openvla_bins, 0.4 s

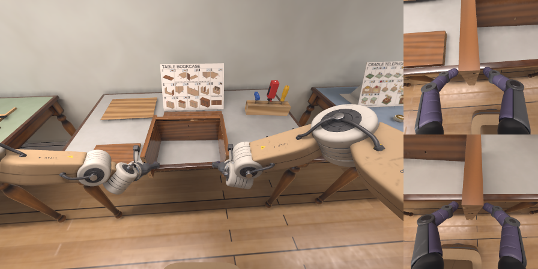R 106 124 693, -1 2 100, 100 -2 1, 47, tips 0 -32 146, 0 32 147. L -236 128 687, -2 2 100, 100 -2 2, 48, tips 0 32 146, 0 -33 147. Base. Head 0 44. Camera 660, 0 -72 -70

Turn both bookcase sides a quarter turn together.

128 129 138 128 128 128 96 128 128 128 128 128 128 128 128 139 128 128 128 98 128 128 128 128 128 128 128 128 128 128 128
